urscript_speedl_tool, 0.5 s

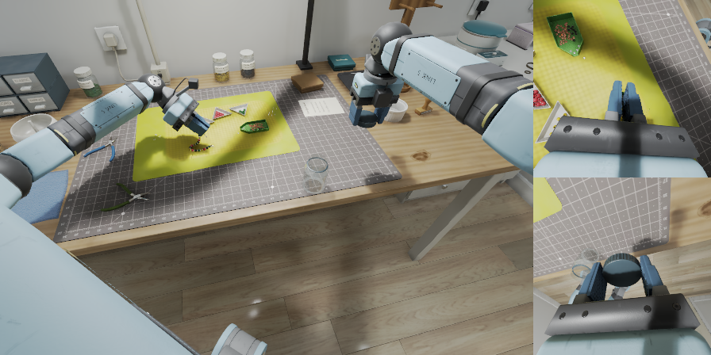R 246 398 551, 0 100 0, 99 0 11, 53. L -191 506 641, 73 65 -21, -27 0 -96, 6. Camera 576, 0 75 66, 100 0 0

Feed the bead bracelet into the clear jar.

speedl(in_tool([0.000, 0.000, 0.000, 0.00, 0.00, 0.00]), a=5) # right
rq_move(139) # right
speedl(in_tool([0.133, 0.022, -0.117, 0.00, 0.00, 0.00]), a=5) # left
rq_move(255) # left
